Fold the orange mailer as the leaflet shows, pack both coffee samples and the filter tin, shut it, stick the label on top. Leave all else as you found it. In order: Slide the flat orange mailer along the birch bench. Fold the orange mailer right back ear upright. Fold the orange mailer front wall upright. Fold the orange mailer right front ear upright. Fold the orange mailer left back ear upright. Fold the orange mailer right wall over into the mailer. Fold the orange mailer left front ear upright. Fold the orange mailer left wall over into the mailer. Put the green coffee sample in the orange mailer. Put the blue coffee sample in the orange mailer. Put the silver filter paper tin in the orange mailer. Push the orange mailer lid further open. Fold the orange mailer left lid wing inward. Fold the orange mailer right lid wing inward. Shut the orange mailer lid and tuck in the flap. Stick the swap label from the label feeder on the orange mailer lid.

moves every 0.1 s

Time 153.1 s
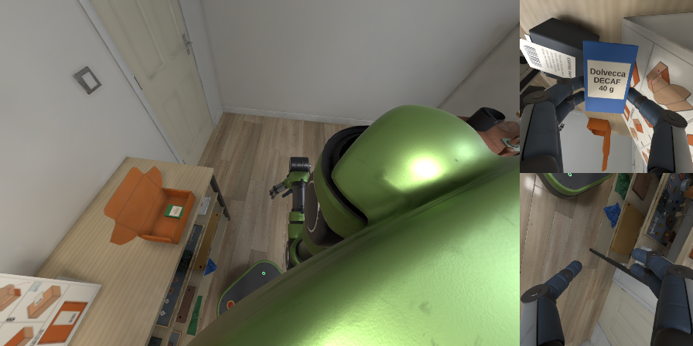C555 R526698357446582481423443473068t500457646i512542647m488541646e536656278 L336662172528589537408513537051t500534645i512466647m488466646e406640184

L526503577516512500500
L526507579514514500500
L526508581512514499500
L527509581509515498500
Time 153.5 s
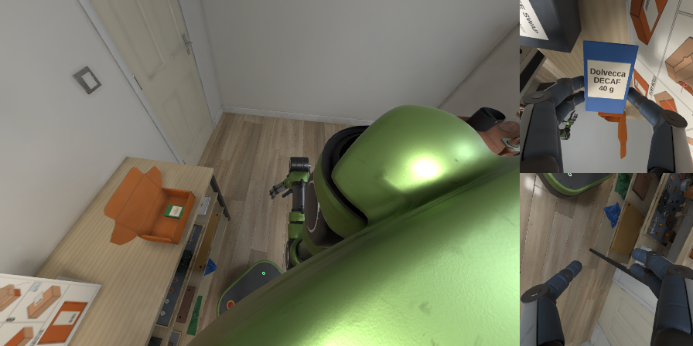C555 R526698357446582481423443473068t500457646i512542647m488541646e536656278 L346664200535582545415507553051t500534645i512466647m488466646e414647195

L528509581506516497500
L530508579503518497500
L532507578500518498500
L535506575498519499500
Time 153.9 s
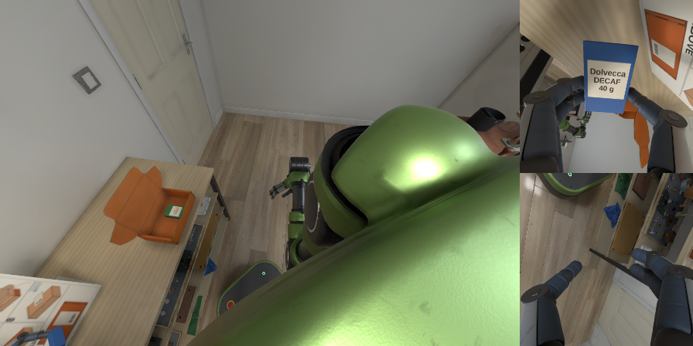C555 R526698357446582481423443473068t500457646i512542647m488541646e536656278 L357667228546580537429509570051t500534645i512466647m488466646e422651205

L537505573496520500500
L539503570495520501500
L541501568494520503500
L543500566494520505500
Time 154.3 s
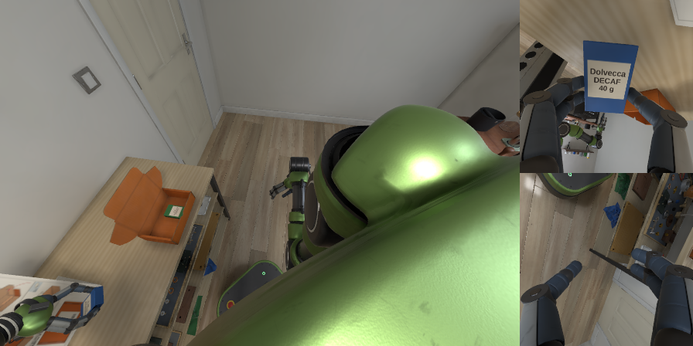C555 R526698357446582481423443473068t500457646i512542647m488541646e536656278 L370668252552584519448513584051t500534645i512466647m488466646e428653213

L544499564494520507500
L544498561495520509500
L544497559497520510500
L544496557498519512500
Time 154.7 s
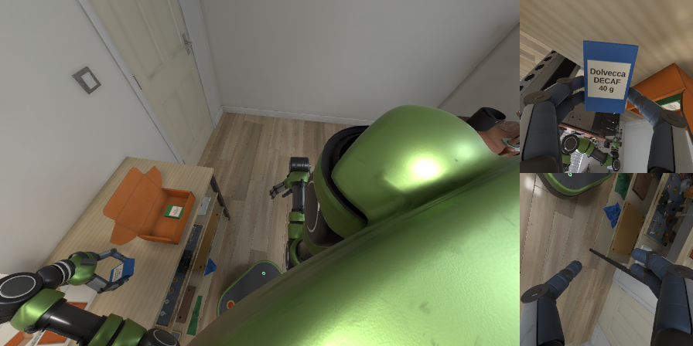C555 R526698357446582481423443473068t500457646i512542647m488541646e536656277 L386668273544590501469515594051t500534645i512466647m488466646e434654219

L545496556500518513500
L543495556502518513500
L541495555503517513500
L536496556504517513500
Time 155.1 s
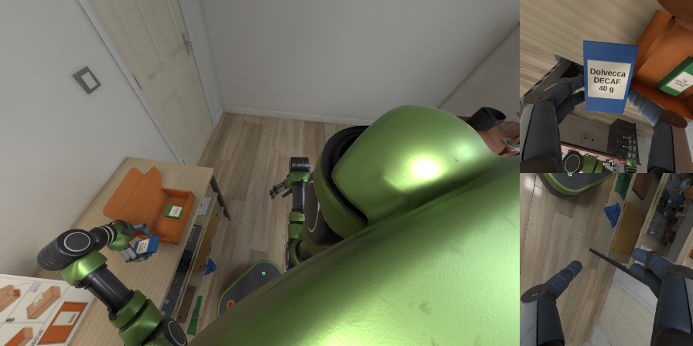C555 R526698357446582481423443473068t500457646i512542647m488541646e536656277 L400666293528596493488510599051t500534645i512466647m488466646e437654223

L531497557505516513500
L522498559506514512500
L513498560506512512500
L505500559505510511500
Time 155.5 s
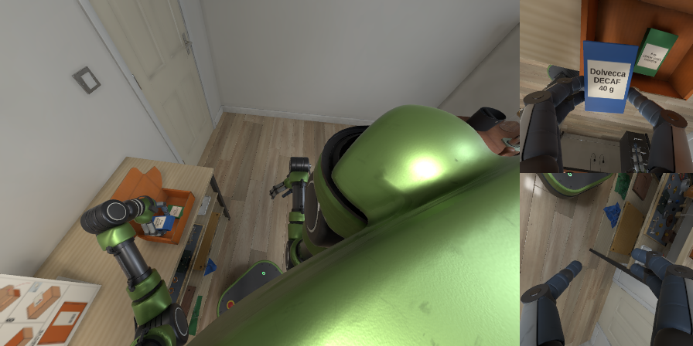C555 R526698357446582481423443473068t500457646i512542647m488541646e536656277 L407666314512599495505504600051t500534645i512466647m488466646e437652232

L500503557505509510500
L497509551504507509500
L495517543504506508500
L496530527
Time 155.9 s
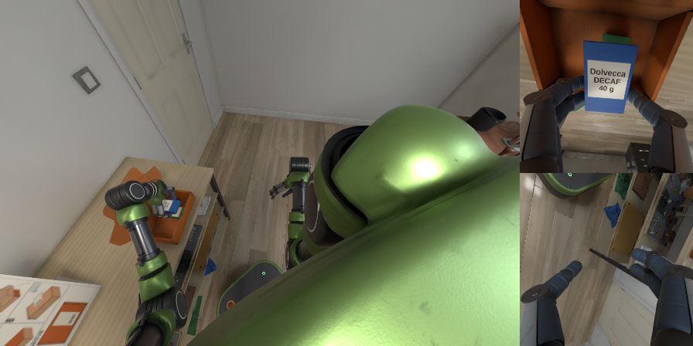C555 R526698357446582481423443473068t500457646i512542647m488541646e536656277 L407670332501600499513501599051t500534645i512466647m488466646e436649242

L497541512
L499542501
L499535498
L499523498
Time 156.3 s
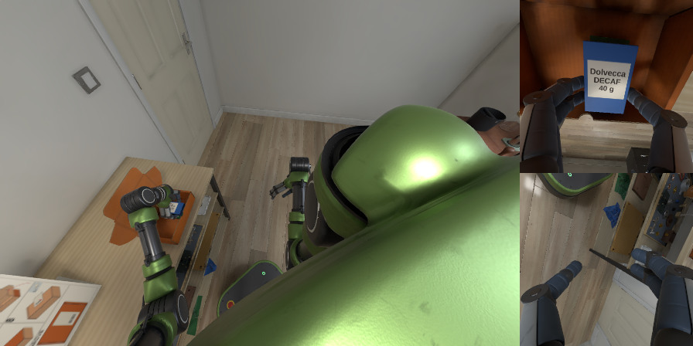C555 R526698357446582481423443473068t500457646i512542647m488541646e536656277 L406684333500600499514501599051t500534645i512466647m488466646e437650240

L500516499
L500509499
L500505499
hold
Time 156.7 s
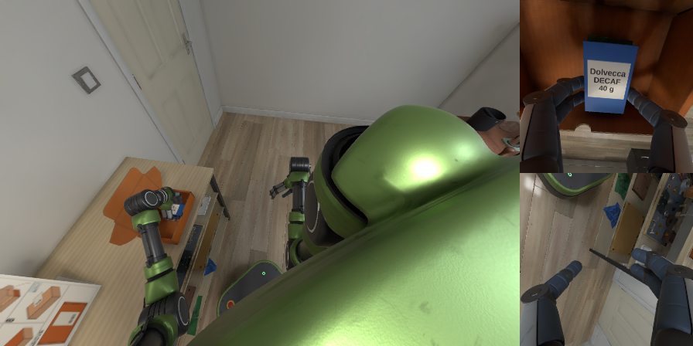C555 R526698357446582481423443473068t500457646i512542647m488541646e536656277 L406687333500600500514500599051t500534645i512466647m488466646e438650239

hold
L500499499
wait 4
L499500498
hold
hold
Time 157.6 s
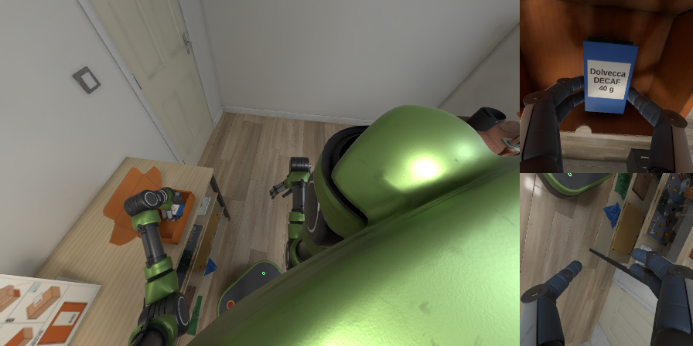C555 R526698357446582481423443473068t500457646i512542647m488541646e536656277 L406688333500600500514500599051t500534645i512466647m488466646e438650239

hold
Lt500494499i500506499m500506499
L500500499t500498500i500502500m500502500
L500499499t500501500i500499500m500499500
L500497499t500502500i500498500m500498500
L500490499t500503500i500497500m500496500
L500483499t500504500i500496500m500496500
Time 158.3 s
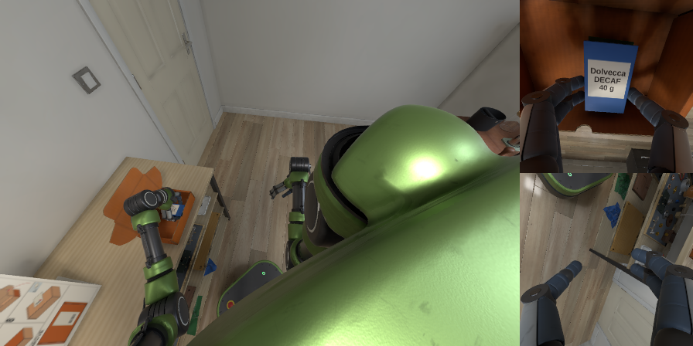C555 R526698357446582481423443473068t500457646i512542647m488541646e536656277 L406687333500600500514500599056t500537645i512464647m488464647e438650239

L500477499t500505500i500496500m500496500
L500474499
L500472499
L500472497500501501500
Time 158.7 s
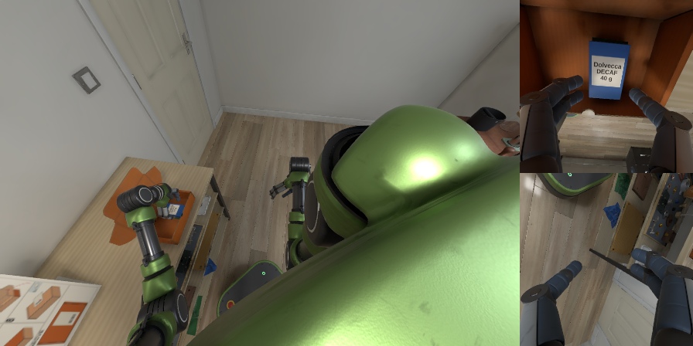C555 R526698357446582481423443473068t500457646i512542647m488541646e536656277 L406678333500600500514500599064t500541645i512460647m488460647e437649241

L497477490500509506500
L493482481500518511500
L489489471500527517500
L486492465499533521500
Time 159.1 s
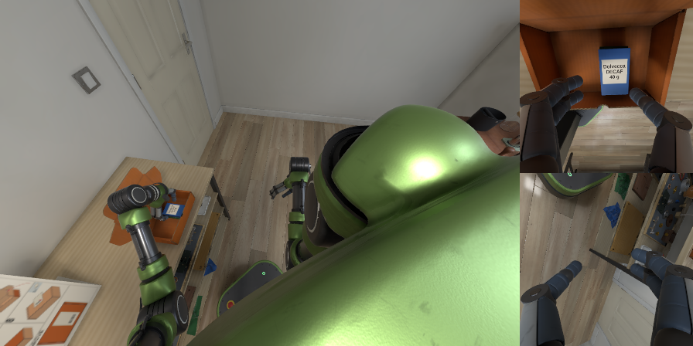C555 R526698357446582481423443473068t500457646i512542647m488541646e536656277 L403671328488599501532502595064t500541645i512460647m488460647e437650238

L485496461499537523500
L485497459498539524500
L484498457498541525500
L484498456497541525500
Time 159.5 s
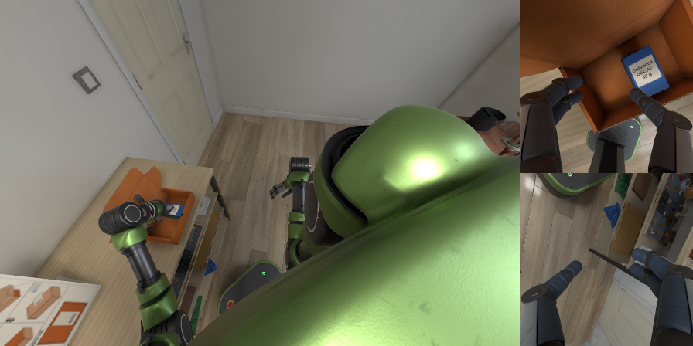C555 R526698357446582481423443473068t500457646i512542647m488541646e536656277 L397670314462592512569519570064t500541645i512460647m488460647e442654226

L485498456497540525500
L487498456496539524500
L488498456496538524500
L488497456495537523500
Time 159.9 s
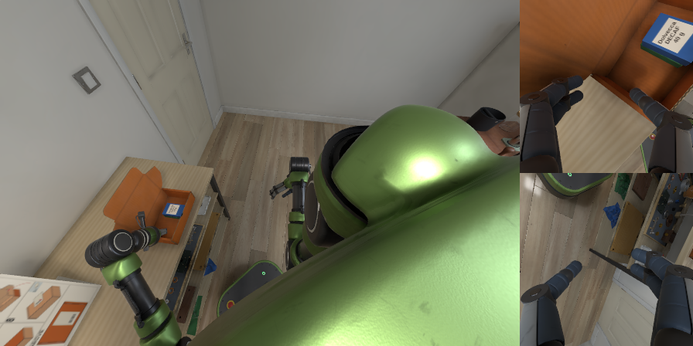C555 R526698357446582481423443473068t500457646i512542647m488541646e536656278 L391669299447579532584545530064t500541645i512460647m488460647e449656212

L487497457494535523500
L486496458493532523500
L484496460492530522500
L483495461490529522500
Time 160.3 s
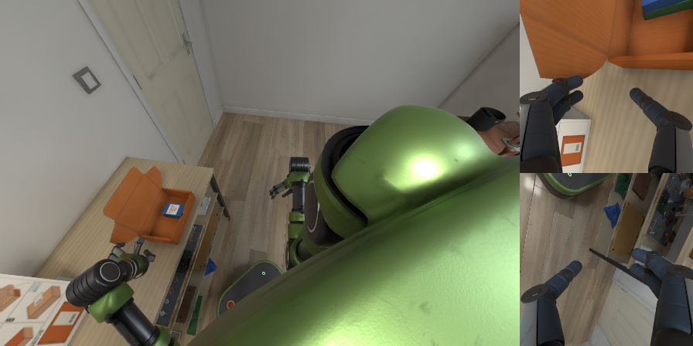C555 R526698357446582481423443473068t500457646i512542647m488541646e535656278 L386668284443566549573568493064t500541645i512460647m488460647e459655202

L480494462488529522500
L479493462487528522500
L478493462485527520500
L478493461483527519500
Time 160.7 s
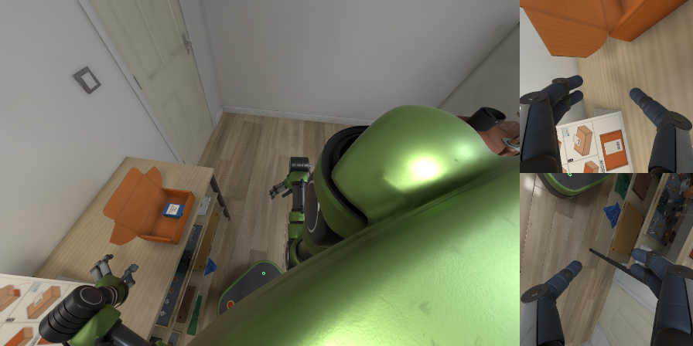C555 R526698357446582481423443473068t500457646i512542647m488541646e535656278 L378665271446560560545580460064t500541645i512460647m488460647e465654201

L478493460481527517500
L478494460479528516500
L479494458477528514500
L479494457476528512500
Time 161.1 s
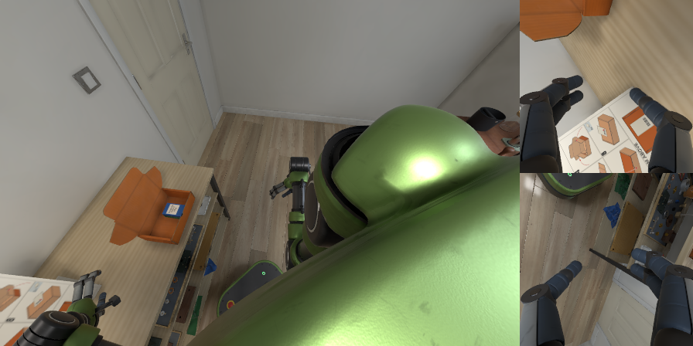C555 R526698357446582481423443473068t500457646i512542647m488541646e535656278 L371663257456565562510572432064t500541645i512460647m488460647e464654205

L480493455475528509500
L480494454474528507500
L481493452473528505500
L482493451472529503500
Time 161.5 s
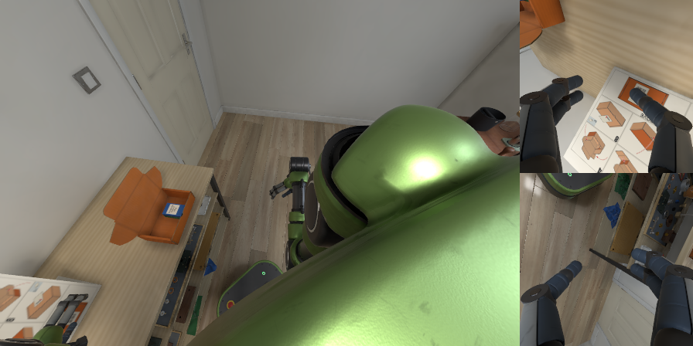C555 R526698357446582481423443473068t500457646i512542647m488541646e536656278 L364662240469579553477547415064t500541645i512460647m488460647e456655209

L483492450472529501500
L484492449471530499500
L484491448471530497500
L485491447471530495500
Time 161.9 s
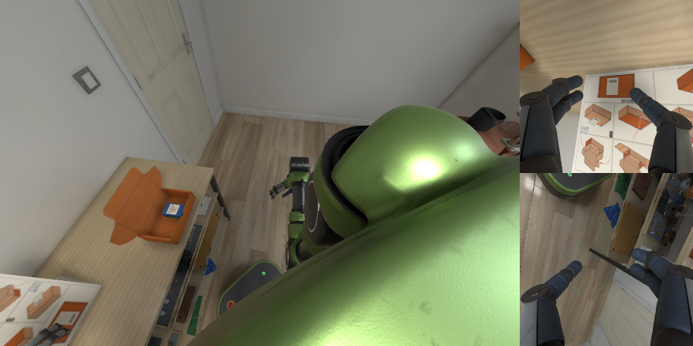C555 R526698357446582481423443473068t500457646i512542647m488541646e536656278 L358659222485594531445518418064t500541645i512460647m488460647e445655211

L486491447472530493500
L487491451473528492500
L492493466481519494500
L497496483
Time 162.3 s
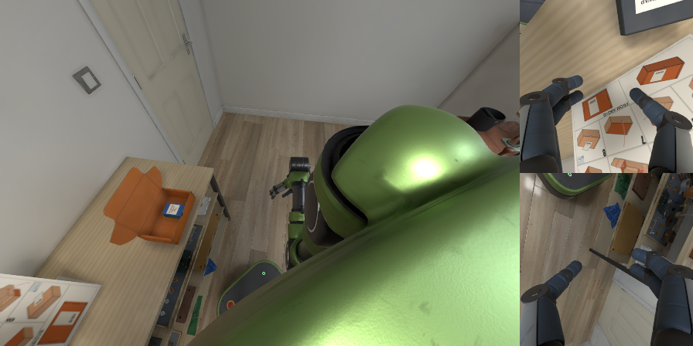C555 R526698357446582481423443473068t500457646i512542647m488541646e536656278 L354657204500600502422501438064t500541645i512460647m488460647e435654211

hold
L501500499499501500500
L501500500
hold
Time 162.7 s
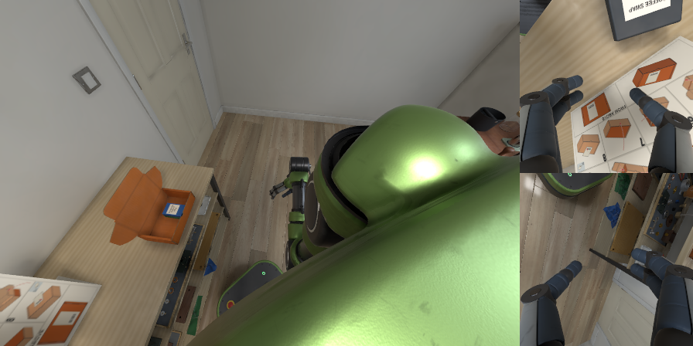C555 R526698357446582481423443473068t500457646i512542647m488541646e536656278 L354656203500600500420500440064t500541645i512460647m488460647e435654211

B499501500
B496505500
B489513500
B480523500
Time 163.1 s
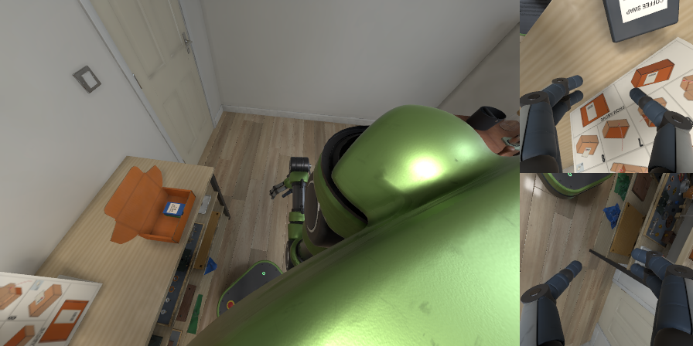C555 R526699356446582481423442473068t500457646i512542647m488541646e535655276 L354656202500600499420500440064t500541645i512460647m488460647e435654209

B472533500
B466540500
L499501496501500500500 B462544500
B460546500
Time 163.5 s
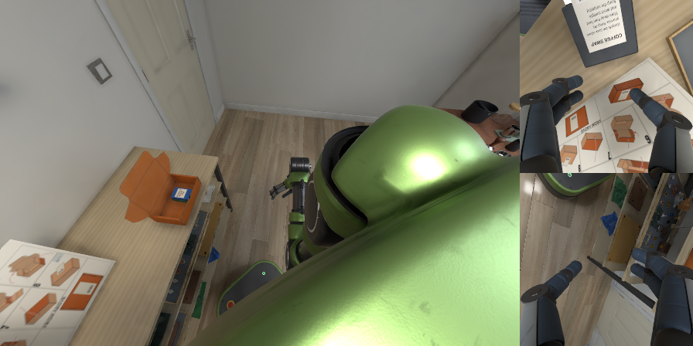C555 R526698357446582481423443473068t500457646i512542647m488541646e536656277 L354657203500600500420500440064t500541645i512460647m488460647e435654211

B459547500
L501499501 B461546500
B464542500
B468537500
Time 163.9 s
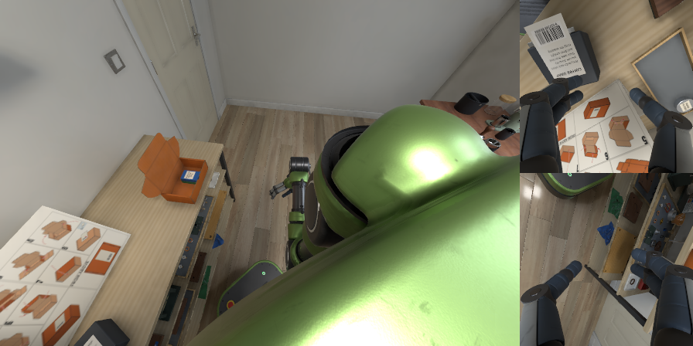C555 R526698358446582481423443473068t500457646i512542647m488541646e536656279 L354657204500600500420500440064t500541645i512460647m488460647e435654212

B474530500
B482522500
B490512500
hold
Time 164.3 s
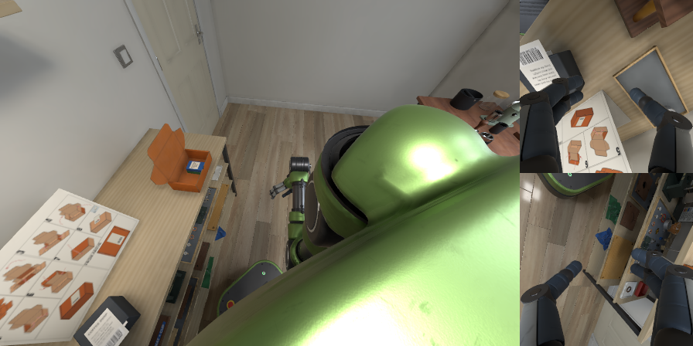C555 R526698358446582482423443472068t500457646i512542647m488541646e536656280 L354657204500600500420500440064t500541645i512460647m488460647e435654213

hold
hold
hold
hold
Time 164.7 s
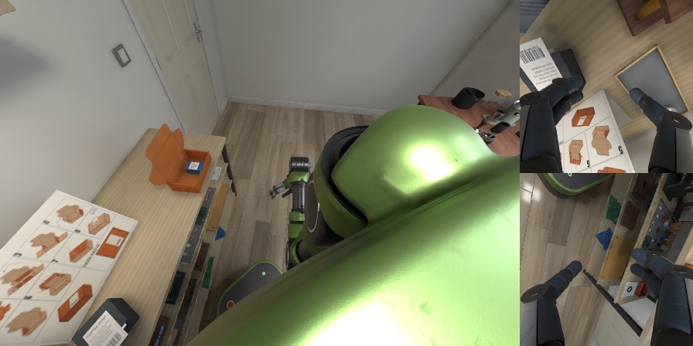C555 R526698357446582481423443473068t500457646i512542647m488541646e535656277 L354656203500600500420500440064t500541645i512460647m488460647e435654210

hold
hold
hold
hold
